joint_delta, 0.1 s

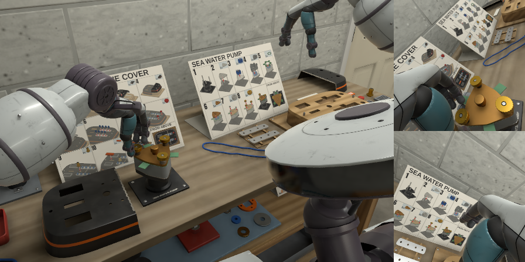R joints 142 59 -62 95 79 -99 32, 752 -379 344, 0 0 -100, 100 0 0, 119, tips 21 -12 152, 30 128 154, 6 128 154. L joints 145 62 -88 118 92 -66 23, 690 185 157, 3 -2 -100, -81 59 -4, 44, tips 22 -26 153, 34 -90 155, 9 -90 154. Torso joints 266. Camera -56 305 632, 80 -33 -51, -39 -92 -2

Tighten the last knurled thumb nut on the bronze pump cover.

Rt500500500i500499501m500500500 L513498517487524474489501t500501500i500500500m500500500
